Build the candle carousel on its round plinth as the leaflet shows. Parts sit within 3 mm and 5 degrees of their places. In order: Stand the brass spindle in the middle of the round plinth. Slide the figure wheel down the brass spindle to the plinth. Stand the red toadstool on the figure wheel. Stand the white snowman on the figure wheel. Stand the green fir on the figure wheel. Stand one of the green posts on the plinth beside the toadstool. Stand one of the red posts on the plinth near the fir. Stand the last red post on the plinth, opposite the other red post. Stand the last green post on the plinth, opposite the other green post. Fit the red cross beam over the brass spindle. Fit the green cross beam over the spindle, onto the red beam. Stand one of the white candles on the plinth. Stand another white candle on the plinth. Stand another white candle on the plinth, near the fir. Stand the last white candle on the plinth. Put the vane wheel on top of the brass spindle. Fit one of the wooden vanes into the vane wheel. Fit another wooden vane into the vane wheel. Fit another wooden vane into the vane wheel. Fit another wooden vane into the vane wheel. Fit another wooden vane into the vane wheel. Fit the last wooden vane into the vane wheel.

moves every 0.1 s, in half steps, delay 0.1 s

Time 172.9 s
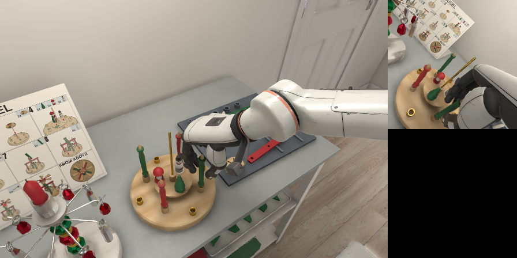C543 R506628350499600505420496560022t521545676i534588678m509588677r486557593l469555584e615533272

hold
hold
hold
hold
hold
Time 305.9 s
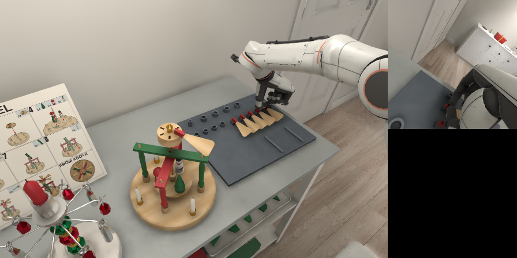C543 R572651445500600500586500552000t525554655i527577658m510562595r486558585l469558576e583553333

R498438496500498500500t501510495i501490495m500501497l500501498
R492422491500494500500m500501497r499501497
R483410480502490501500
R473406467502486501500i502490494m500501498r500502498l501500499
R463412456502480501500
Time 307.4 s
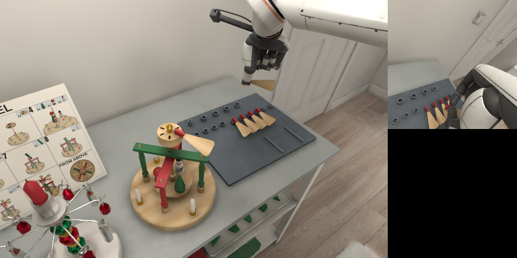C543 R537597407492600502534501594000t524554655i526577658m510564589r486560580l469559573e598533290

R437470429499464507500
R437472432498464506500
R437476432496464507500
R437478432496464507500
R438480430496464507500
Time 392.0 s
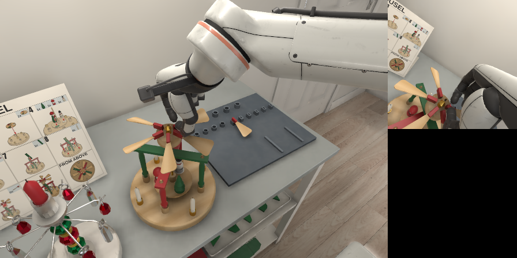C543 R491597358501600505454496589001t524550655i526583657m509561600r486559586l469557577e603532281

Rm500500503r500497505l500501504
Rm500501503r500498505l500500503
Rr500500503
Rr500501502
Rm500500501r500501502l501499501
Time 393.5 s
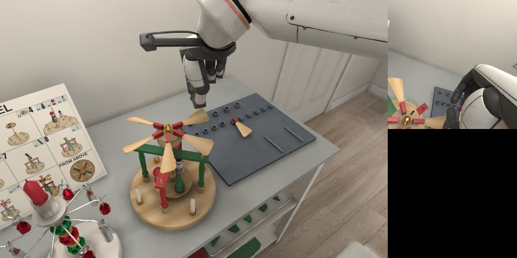C543 R502587373501600503485497599002t524550655i526584657m509562605r486557594l470555585e599533284

R542516556500536500500
R542522556500536500500
R542524559500538500500
R541528557501536498500
R544532557501536498500
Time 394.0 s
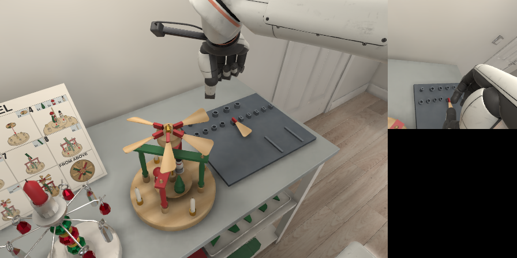C543 R514594390501600501523499597002t524550655i526584657m509562605r486557594l470555585e591534291

R542534556500536500500
R542538556500536500500
R542542556500536500500
R542546556500536500500
R544550557501536498500
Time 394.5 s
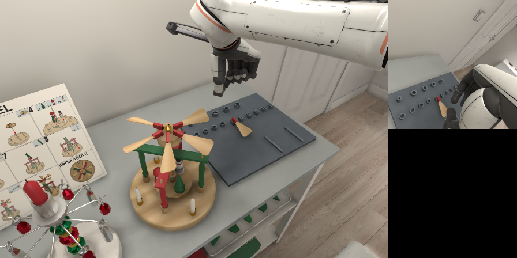C543 R525605405500600500555500583002t524550655i526584657m509562605r486557594l470555585e584537301

R543558554501536498500
R540564552500534500500
R540572552500534500500
R536580548503530500500
R530586538503524500500
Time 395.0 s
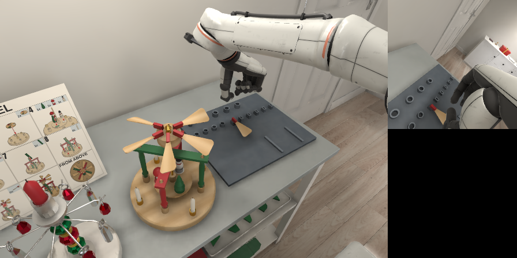C543 R536625420500600500579500561002t524550655i526584657m509562605r486557594l470555585e576545316

R524590528502520501500
R517584520502514501500
R509564510501506498500
R503540503501502498500
R501518498
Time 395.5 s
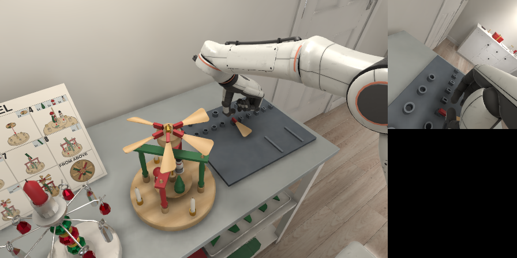C543 R539645426500600500586500552002t524550655i526584657m509562605r486557594l470555585e572551324

hold
hold
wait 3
R500496497
hold
hold
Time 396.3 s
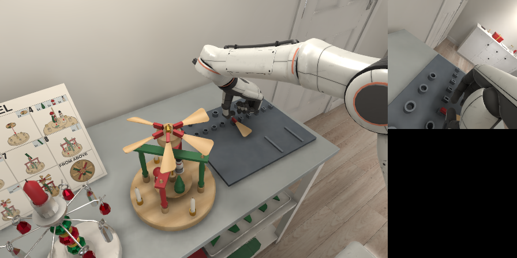C543 R539645425500600500586500552002t524550655i526584657m509562605r486557594l470555585e572551324

hold
R501516498
R501530498
R501534498
R503524500
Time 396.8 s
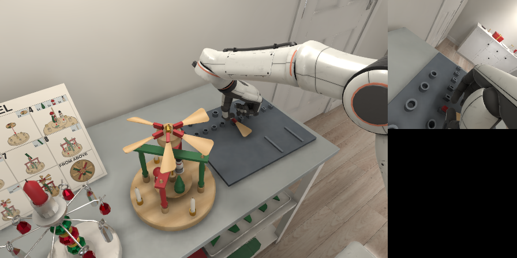C543 R539650425500600500586500552002t524550655i526584657m509562605r486557594l470555585e571552325

R503512500
hold
R501498498
hold
Rt500503500i500497500
Rt500505500i501494500
hold
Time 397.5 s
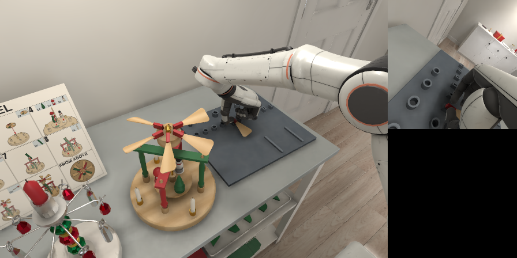C543 R539653425500600500586500552000t525551655i526583657m509562605r486557594l470555585e571552325

Rt500504500i501494500
Rt500499499i500499499
Rt500503498i500496498m500500499r500500499l500500499
Rt501506496i501494496m500499495r500500496l501500496
Rt500503498i500497498
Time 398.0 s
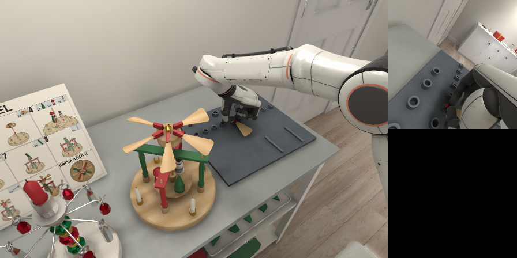C543 R539652425500600500586500552000t524554654i526578657m509562605r486557593l470555584e571552325

Rt500504498i500496498m500500495r500500496l501500496
Rt501505498m500500496r500501496l500501497
Ri501495498m500500496l500501497
Rt501506498m500500496r499501497l500501497
Rt501507497i501494497m500501497r499501497l500501497
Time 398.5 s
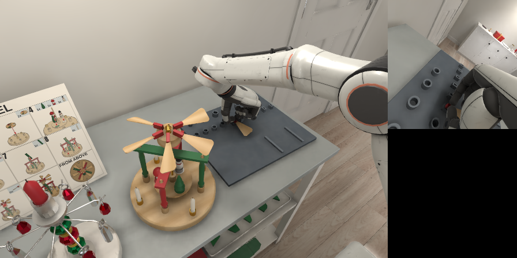C543 R539652425500600500586500552000t524554654i526577657m509561597r486557587l470557578e571552325

Ri501493497m500501497r499501497
Rt501508496i501493496m500501497r500501497l500501497
hold
Rt502509496i502491496m500501497r500502497l500501498
hold
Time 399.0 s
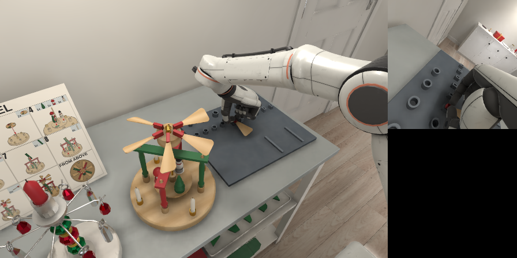C543 R539652425500600500586500552000t524554654i526577657m509563593r486558583l469558575e571552325

Rm500501497r500502498l500501498
hold
R501496498i501492495r499502498
R501484498
R501466498
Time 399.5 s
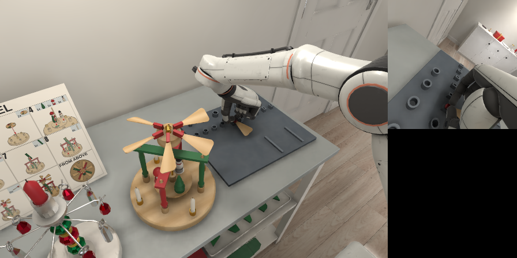C543 R539652425500600500586500552000t525554655i527577657m509564589r486561580l469559572e571552325

R500444497500498500500
R498428496500496500500
R492412488502486501500
R484404479500476503500
R480408471499470502500
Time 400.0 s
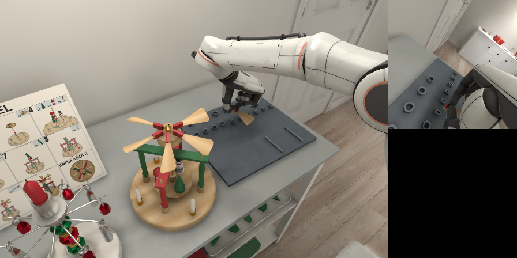C543 R537633423499600501581500558000t525554655i526577657m509564589r485561579l468559572e576545317

R477422468502466501500
R474438468502464501500
R476444467500462503500
R477450468500462503500
R476454467500462503500
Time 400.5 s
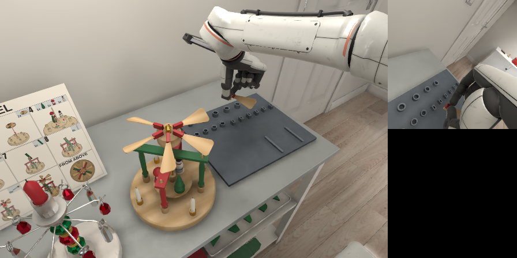C543 R531616416498600501560500580000t525554655i526577657m509564589r485561579l468559572e582539307

R476460467500464503500
R477464468499464504500
R476466467501464506500
R476468467501464506500
R476470467499462504500
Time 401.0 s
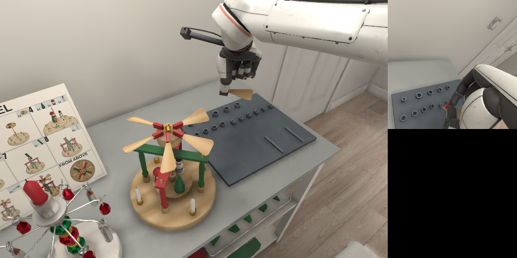C543 R523605406496600500525501597000t525554655i526577657m509564589r485561579l468559572e592534294

R477472468499462504500
R476472470499464504500
R474474468499464504500
R474478468497464503500
R477478468497464503500
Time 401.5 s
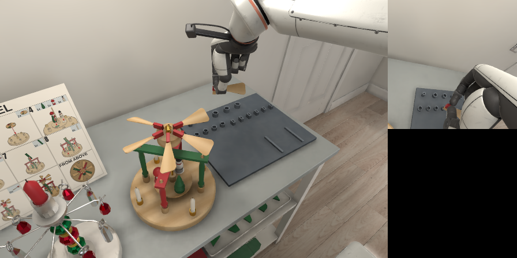C543 R515597397494600498489501599000t525554655i526577657m509564589r485561579l468559572e597533289

R476480470499462504500
R476480467498462506500
R474482468496464505500
R476482470497464503500
R476484470497464503500
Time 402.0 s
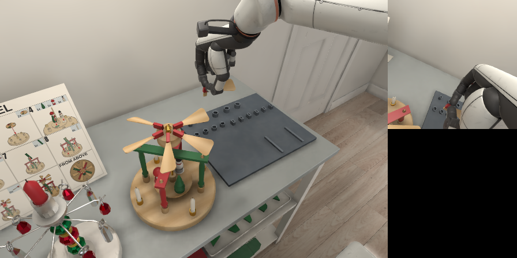C543 R508592388494600495455502589000t525554655i526577657m509564589r485561579l468559572e599533286

R474484468496462505500
R476488470495462503500
R476488470496464502500
R474490468496464502500
R474490468495464503500
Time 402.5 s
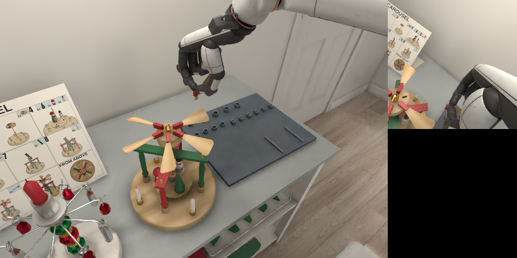C543 R501589380496600491426503568000t525553655i526577657m509564589r485561579l468559572e598533288

R473492470495464503500
R474494468496462502500
R473496467496462502500
R474496468496464502500
R474498468494462501500
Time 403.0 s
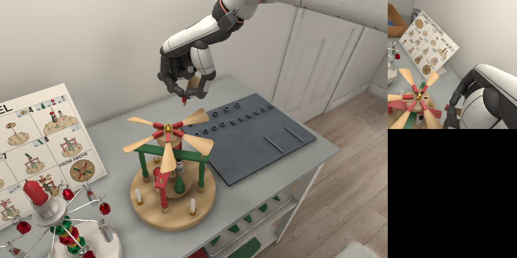C543 R493587371499599488407503538000t525553655i526577657m509564589r485561579l468559572e593534293

R474502468494462501500t501510495
R474506468494464501500
R477510471497468500500
R482518477497476500500
R489522485497484500500
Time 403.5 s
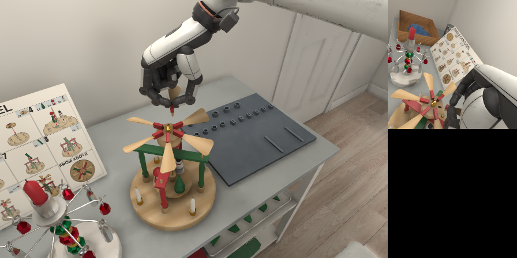C543 R486589362504599487400504504000t525554655i526577657m509564589r485561579l468559572e587536300

R497512495497492500500
R503502497
hold
hold
hold
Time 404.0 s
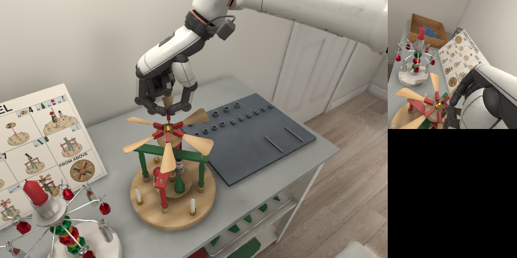C543 R485592361504599485400504499000t525554655i526577657m509564589r485561579l468559572e586537301

hold
hold
R504498501
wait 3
R502498501489502501500
R502498501477502499500
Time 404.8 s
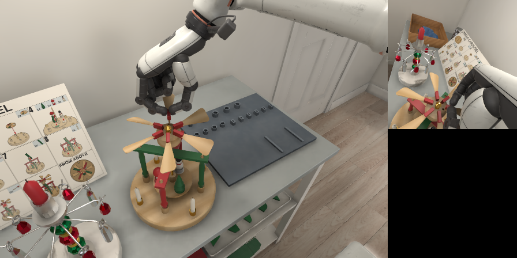C543 R485591361504598482400504500000t525554655i526577657m509564589r485561579l468559572e585537302

R502500504473504498500
R500500503476504498500
R502500501484502500500
hold
hold
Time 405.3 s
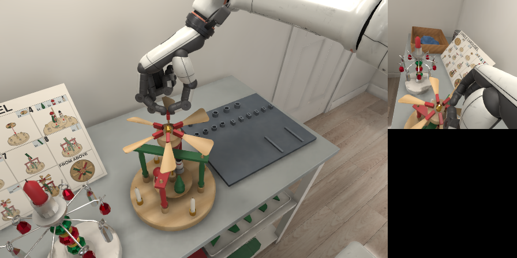C543 R485592361504594466400505501000t525554655i526577657m509564589r485561579l468559572e581540308

hold
hold
R501502498
R503506497
R504506498
R503502500
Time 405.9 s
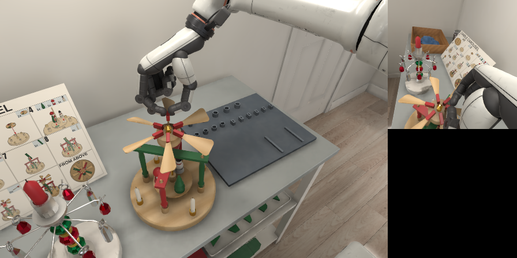C543 R485593361505594466400505501000t525554655i526577657m509564589r485561579l468559572e581540308

R502502501
R500502503
R502502501
R502500501503500500500
R503500497507500501500
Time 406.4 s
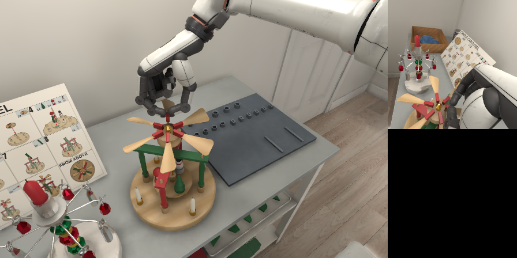C543 R484594361505594466400505501000t525554655i526577657m509564589r485561579l468559572e581540309

R504498493514500502500
R503500490520500501500
R503500490520500501500
R504504493517500501500
R504506495512500502500
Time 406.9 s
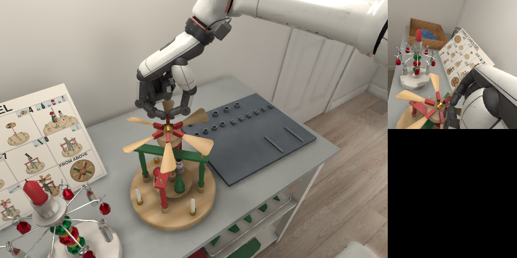C543 R484595361504598478400505502000t525554655i526577657m509564589r485561579l468559572e584537303

R504508498
R503508500
hold
hold
R503498500
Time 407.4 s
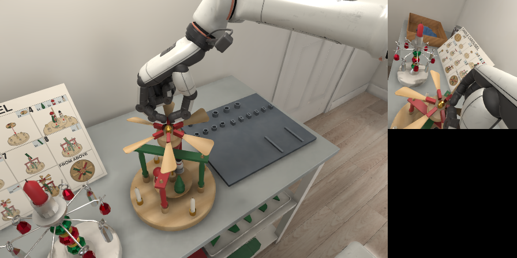C543 R484597360504599483400504502000t525554655i526577657m509564589r485561579l468559572e586536300

hold
hold
R503498503
hold
R503498503
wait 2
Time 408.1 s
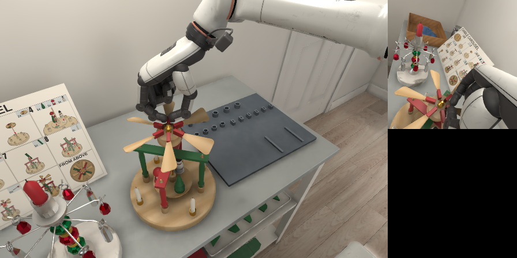C543 R485597361503598483400504502000t525554655i526577657m509564589r485561579l468559572e586537301

hold
Rt500505498i501496498
Rt501500500i500499500
Rt500499500i500501500
Rt500498500i500502500
Rt500497500i500503500
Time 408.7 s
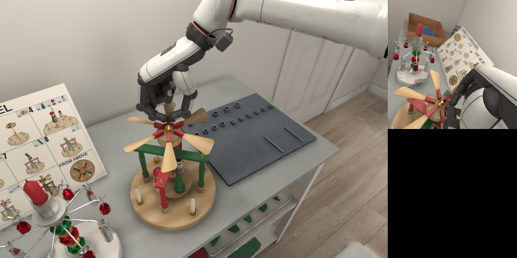C543 R485597361503598483400504502000t525553655i526578657m509564589r485561579l468559572e586537301

Rt500495500i499507500m500499506r500497504l501498504
Rt500497500m500499508r500498504
Rm500499508r501497509l501497508
Rm500500505r500500506l501499505
Rr500499504
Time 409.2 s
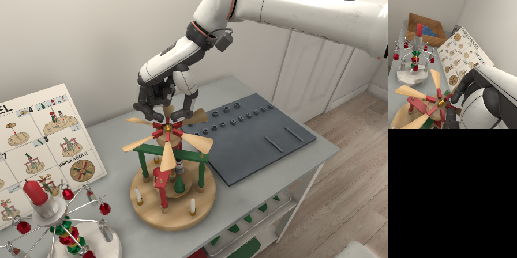C543 R485597361503598483400504502003t525549655i525585657m509562597r486558586l469556578e586537301

Rm499500503r500500503l501500502
Rm499500503r500500503l501500502
Rm500500503r500500503l500500502
Rm500500503r500500503l500500503
Rm500500503r500499502
R503486500t499495500i499505500m500500503r500499502
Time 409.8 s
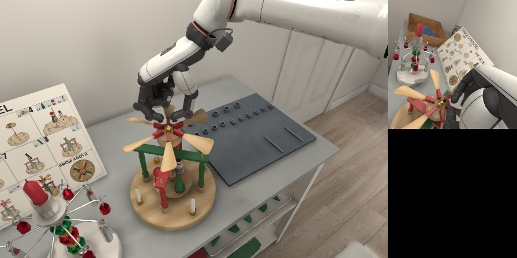C543 R485597361503598483400504502004t525549655i525585657m509562603r486558592l469556583e586537301

R503468500t499489500i498510499
R506446502t499484501i498515499
R511428506t499487501
R520420517
R533422532t500498499
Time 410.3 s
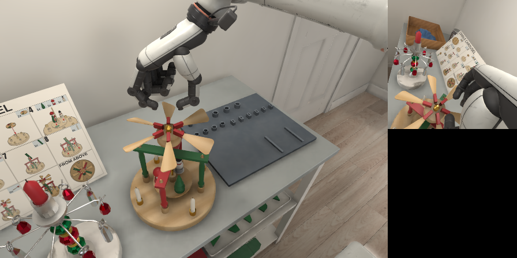C543 R486584362503599483400504502027t523533656i523600656m509562605r486557594l469556584e585537302

R547438547i500501500
R556462555
R548490548
R531512531
R517520514
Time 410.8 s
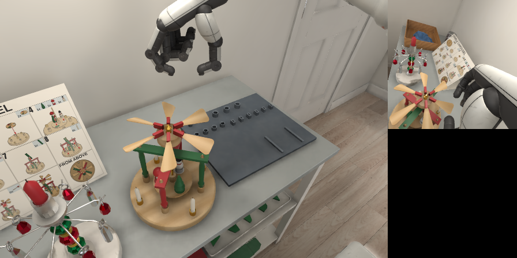C543 R497573375503599483400503502029t523532655i523601656m509562605r486557594l469556584e585539308

hold
hold
hold
hold
hold
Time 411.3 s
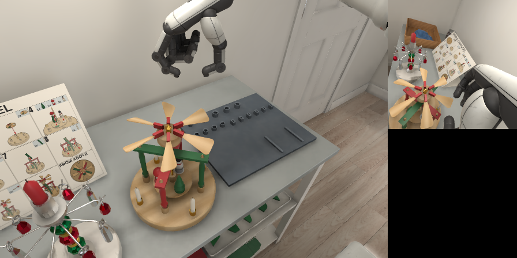C543 R498576376503598483400504502029t523532655i523601656m509562605r486557594l469556584e586539308

hold
hold
hold
hold
hold
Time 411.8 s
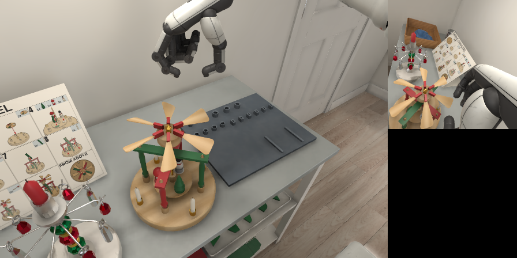C543 R498576376503598483400504502029t523532655i523601656m509562605r486557594l469556584e586539308

hold
hold
hold
hold
hold
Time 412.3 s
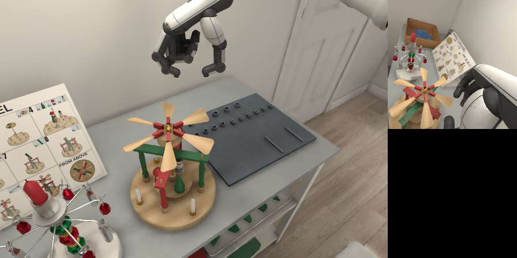C543 R498576376503598483400504502029t523532655i523601656m509562605r486557594l469556584e586539308

done
